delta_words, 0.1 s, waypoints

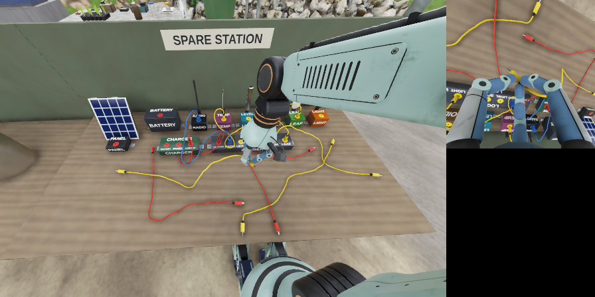R 82 403 249, -12 99 -11, -98 -10 16, 8, tips 0 -18 146, 9 3 144, -8 3 144. Base. Head -3 54. Camera 582, 0 81 58, 100 0 0

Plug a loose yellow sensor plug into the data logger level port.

R right 41 up 7 away 15 tipaway 4 cw 13 tipleft 7 close 8i490499495m511499494 B500500500 E500499
